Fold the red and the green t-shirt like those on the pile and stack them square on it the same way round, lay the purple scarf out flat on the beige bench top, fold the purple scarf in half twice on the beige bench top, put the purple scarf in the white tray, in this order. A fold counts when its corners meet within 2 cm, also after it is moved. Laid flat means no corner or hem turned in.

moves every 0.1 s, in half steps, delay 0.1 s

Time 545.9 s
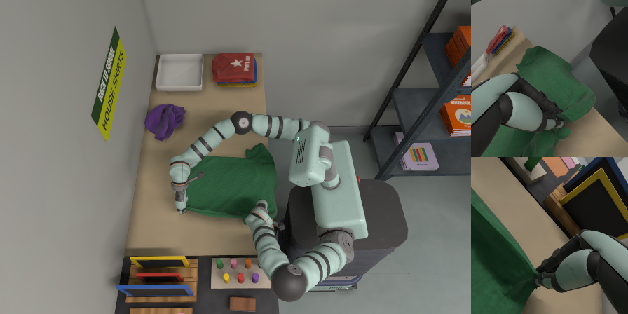C559 R444820384494600501494500400000t512531605i518541605m506540606e504760447 L524815377508600500498500400000t512468606i519457606m503454605e534730296

R506488521 L504486531
R505492523 L504490533
R503494522 L504494533
R503496522 L505496534
R505498523 L505498534
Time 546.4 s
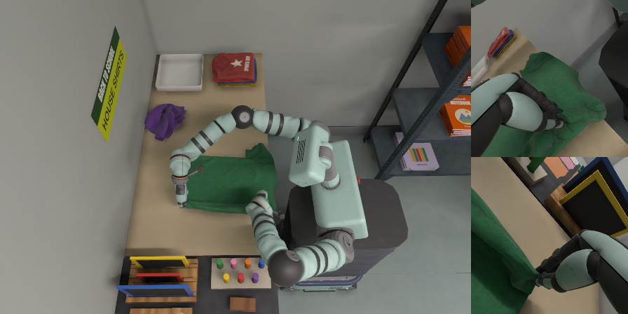C559 R444819389494600501494500400000t512531605i518541605m506540606e505758451 L524813385508600499498500400000t512468606i519457606m503454605e532727303

R505498523 L503502535
R505500523 L504504533
R505502523 L504504531
R504504520 L504510531
R504506518 L505516529
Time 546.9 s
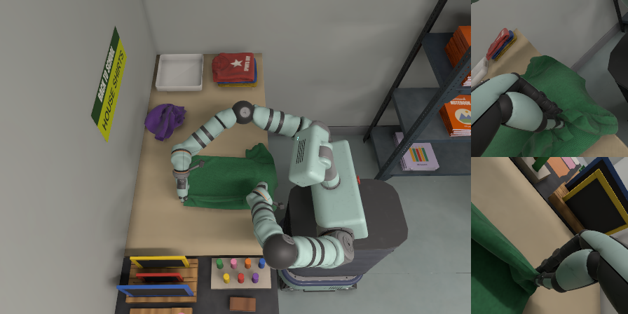C559 R445820395494600501494500400000t512531605i518541605m506540606e506758456 L525814394508600500498500400000t512468606i519457606m503454605e529726313

R503510516 L502520524
R502512511 L502522518
R503512510 L504526514
R504514508 L503526510500500500500
R505512504 L502522505
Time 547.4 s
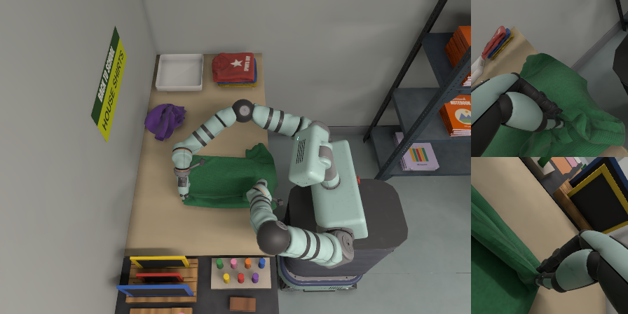C559 R445823399494600501494500400000t512531605i518541605m506540606e506759459 L525821400508600499498500400000t512468606i519457606m503454605e525727323

R504508501 L503516503
hold
L502500501
hold
L503498499
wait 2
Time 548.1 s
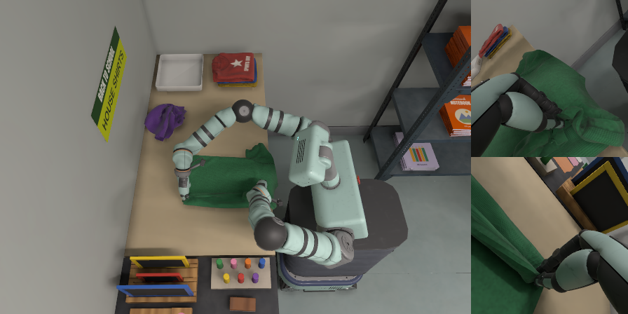C559 R445825399495600501494500400000t512531605i518541605m506540606e506760460 L525824401508600499498500400000t512468606i519457606m503454605e523729327

R503498497 L503496499
L503496497
hold
R503496499
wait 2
R503500499 L502502501
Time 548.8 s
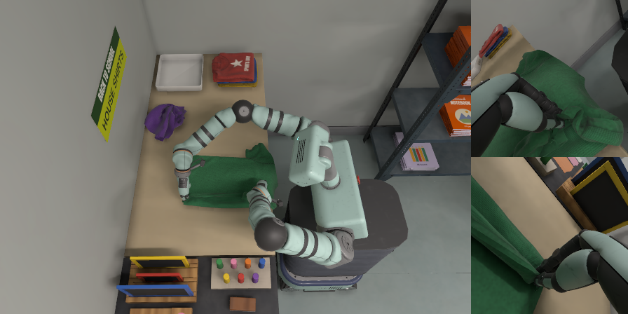C559 R445825399495600501494500400000t512531605i518541605m506540606e506761459 L525824400508600499498500400000t512468606i519457606m503454605e523729326

R504502499498502499500 L502504501
R504502499 L502506501
R504502501 L504506501501502498500
hold
hold
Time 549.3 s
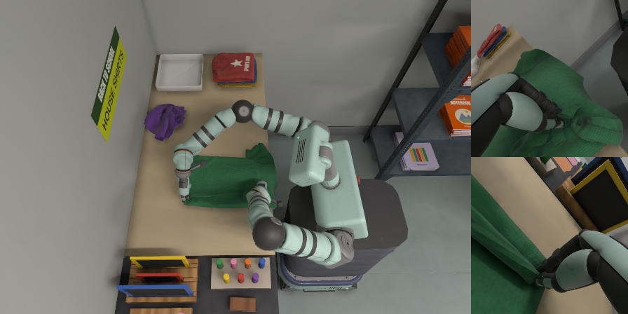C559 R445827399495600500493499400000t512531605i518541605m506540606e505761460 L526826401509600500497500400000t512468606i519457606m503454605e522730327

hold
L503498499
Rt503523490i498486493m498492495 Lt503475490i497515494
Rt502512495i499496498m497500498 Lt501487495i499504498m500499499
R503498499t501497498i500510500m498511499 Lt500505498i499488501m500489500
Rt500489499i500516500m498516499 Lt500514499i499483500m500487500
Rt500487500i500518501m499515500 Lt500516499i499482500m500486501
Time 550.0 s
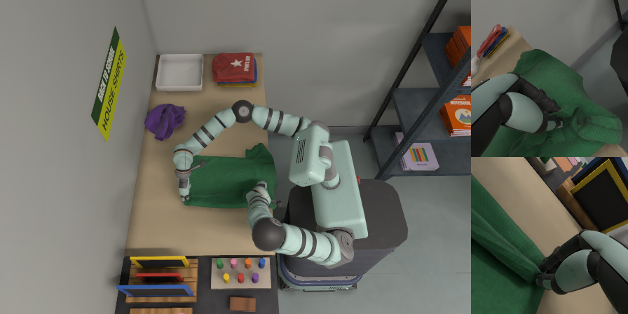C559 R445827399495600500493500400006t513529604i518548605m504548605e505761460 L525826401509600500497500400010t512471605i518449606m503447605e522730327

Ri500512500m499512500 Li499488499m500492501
Rt500496500i500505500m499506500 Lt500505499i499496499m500497500
Ri500500499m500502500 Lt500501500
Ri500499500 Li500501500
hold
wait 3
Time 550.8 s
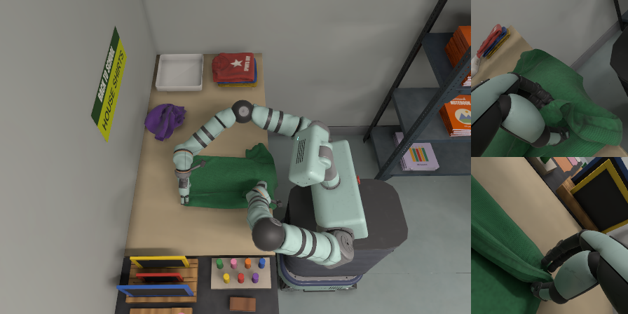C559 R445827399495600500493500400026t513520604i518558605m504558605e505761460 L525826401509600500497500400030t512482605i518439605m503440605e522730327

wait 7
R503490499504500499500 L503490499504500501500
R503484499506500500500 L501482496508502501500
R501480496508500501500 L502476494513504500500
R502478494511500499500 L500476494515506499500
R502480494513500500500 L499478491515506499500
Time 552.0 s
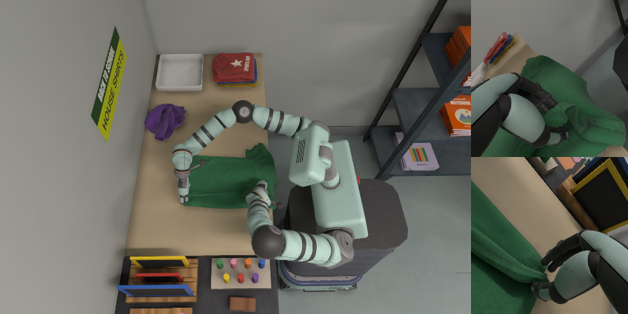C559 R445824399495600505493505400026t513520604i518558605m504558605e506759458 L525822400509599507495507400030t512482605i518439605m503440605e522732321

R500480494513500500500 L498478487515506499500
R501482492511500499500 L499480485517508499500
R501482492511500499500 L496484482515508499500
R503486492509500499500 L496488482511506498500
R502490494506500500500 L498492487509504499500
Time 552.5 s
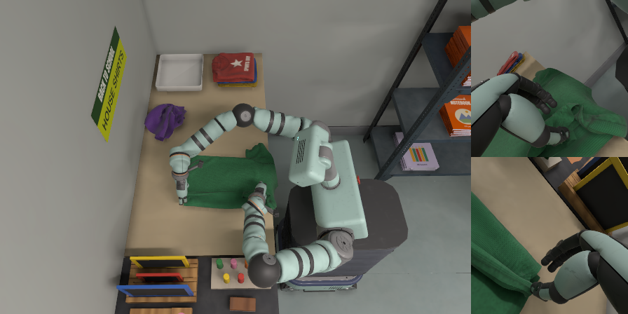C559 R444820397496599516493515401026t513520604i518558605m504558605e506756451 L524818397511597520488521403030t512482605i518439605m503440605e519742305

L500494494
hold
L503498503
hold
hold
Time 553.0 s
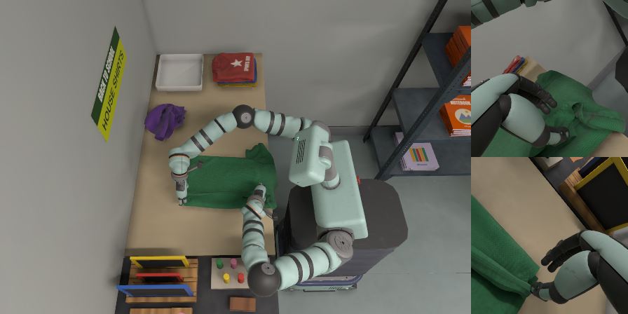C559 R444819397496598518494517402026t513520604i518558605m504558605e506755449 L524817395512597523487524404030t512482605i518439605m503440605e518746300

hold
R505500504508500501500 L498504499506502500500
R506502506515500499500 L494512500513504500500
R505506504522500497500 L493518502518508502500
R504512506526500498500 L493520502520508503500
R505516510517500499500 L496522505515504501500
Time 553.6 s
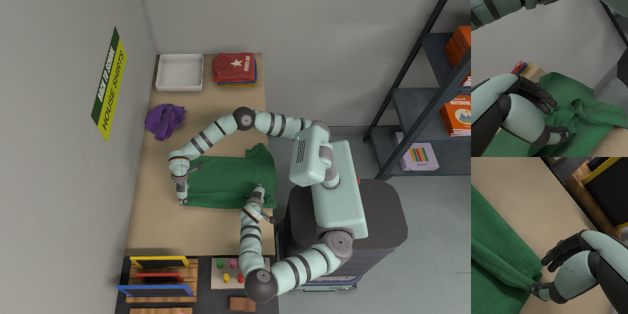C559 R445820398497596528494528404026t513520604i518558605m504558605e506755445 L522820396512594530483532407030t512482605i518439605m503440605e516755296

R506518515 L501520511
R507514517 L504512518
R507506515 L506504521
R504500512 L504498525
R504498512 L503496528
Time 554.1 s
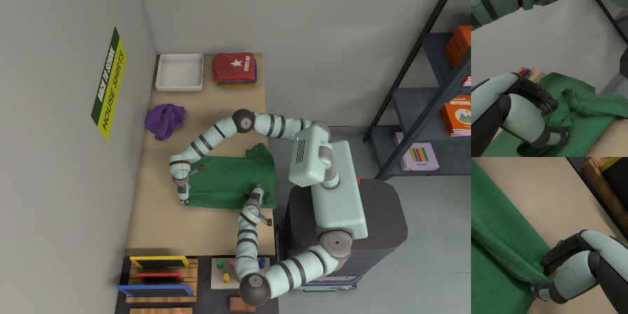C559 R445825402497594535494535406026t513520604i518558605m504558605e506755445 L522825400513592536482538409030t512482605i518439605m503440605e512763298

R504498512 L505496529
R504496512 L505494529
R504496512 L505492529
R504496512 L506490527
R504496512 L506490527
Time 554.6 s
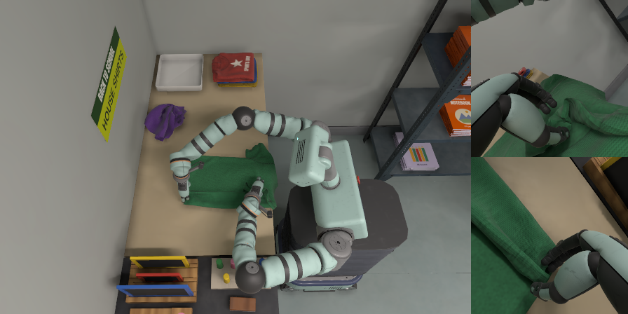C559 R446825405497594535494535406026t513520604i518558605m504558605e506754447 L522824408513592536482538409030t512482605i518439605m503440605e509760307

R504496512 L506492527
R502498511 L506494527
R502498511 L506496527
R502498511 L504498527
R505496510 L504500527
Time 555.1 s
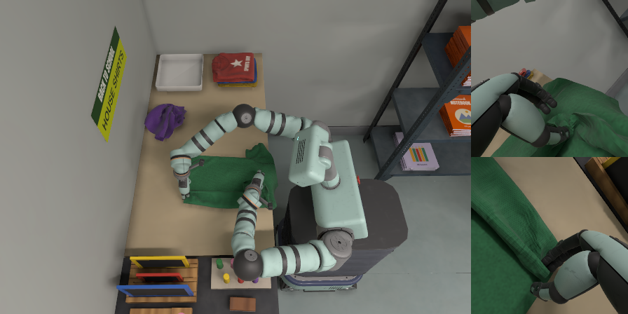C559 R446825408497594535494535406026t513520604i518558605m504558605e507754449 L523823415513592536482538409030t512482605i518439605m503440605e508758313

R505498510 L504502527
R503498510 L506502525
R503498510 L506500527
R505496510 L504500527
R504496512 L504500527
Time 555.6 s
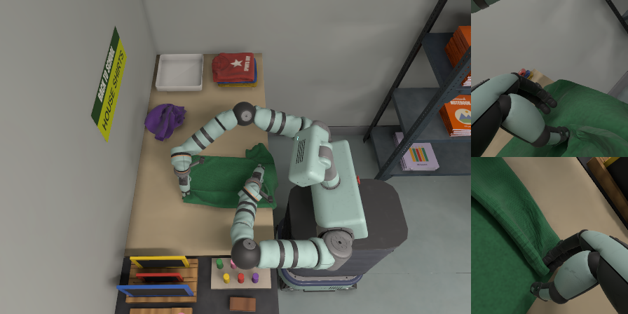C559 R446825411497594535494535406026t513520604i518558605m504558605e507753452 L523824423513592536482538409030t512482605i518439605m503440605e506758323

R504498512 L506500527
R504498512 L505500529
R502496511 L504500527
R503494510 L502498524
R503494510 L504494520
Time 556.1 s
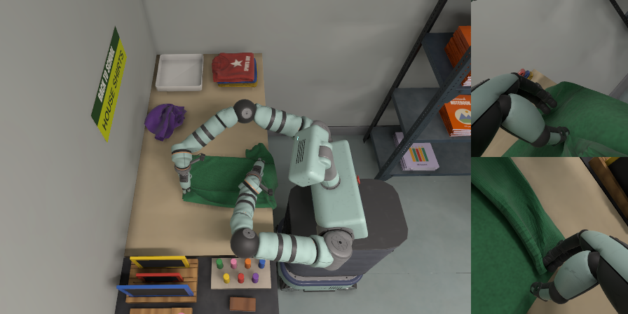C559 R446825414497594535494535406026t513520604i518558605m504558605e507753454 L524825430513592536482538409030t512482605i518439605m503440605e506759330

R503486510 L502484518
R504478508 L503478516
R504478506 L502478511
R503482503 L502482505
L502488501
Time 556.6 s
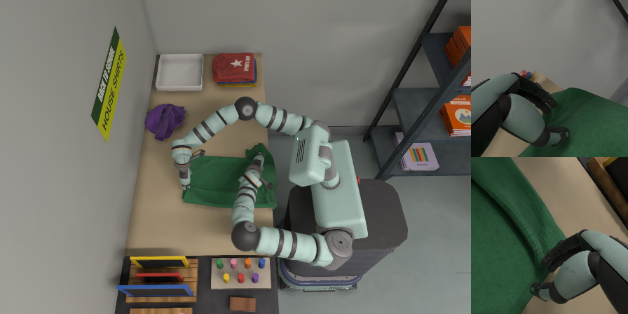C559 R446822416497594535494535406026t513520604i518558605m504558605e508751455 L524821435513592536482538409030t512482605i518439605m503440605e507756334

hold
hold
R504496499
hold
hold
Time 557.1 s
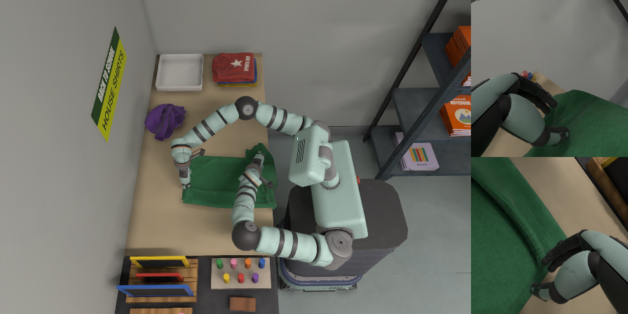C559 R446821417497594535494535406026t513520604i518558605m504558605e509751456 L524820435513592536482538409030t512482605i518439605m503440605e507756334

hold
Le495514496
R503496503t500499500i500501500m500501500 L502496501t500498500i500501500
R503492516496502501500 L502494507497500501500t501494499i500504499m500501500
R504486531489502501500 L501492515496500501500t500499500i500501500
R506484544485502499500 L503492522494498500500
